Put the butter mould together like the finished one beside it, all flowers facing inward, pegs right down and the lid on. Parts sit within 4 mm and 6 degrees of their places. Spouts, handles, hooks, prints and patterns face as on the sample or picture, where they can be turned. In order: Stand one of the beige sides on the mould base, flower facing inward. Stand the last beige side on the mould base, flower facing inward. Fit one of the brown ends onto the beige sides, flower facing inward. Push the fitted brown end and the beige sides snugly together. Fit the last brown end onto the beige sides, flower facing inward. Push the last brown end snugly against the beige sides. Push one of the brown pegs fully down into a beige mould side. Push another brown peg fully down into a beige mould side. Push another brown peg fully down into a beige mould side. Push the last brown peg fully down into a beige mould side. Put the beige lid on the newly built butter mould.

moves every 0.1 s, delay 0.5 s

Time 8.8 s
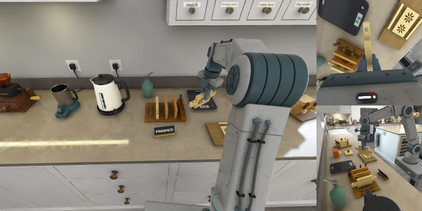C541 R562609392496600505553507416015e547533304

R533534491500512500500
R520532494500508499500
R509527497
R503515499500501500500
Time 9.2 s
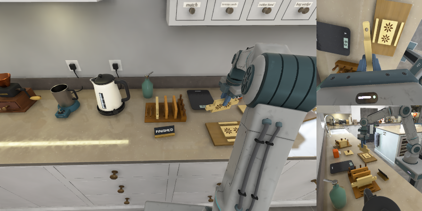C541 R586615385498600508524508403015e553533303

hold
R500500500
R499499500
hold
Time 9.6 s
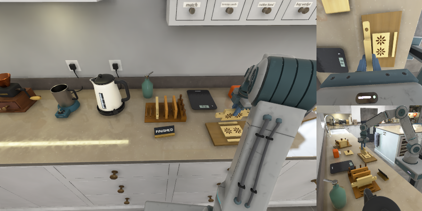C541 R600629381499600509506509401015e558537307

hold
R500508500500499500500
R499515500
R500513500
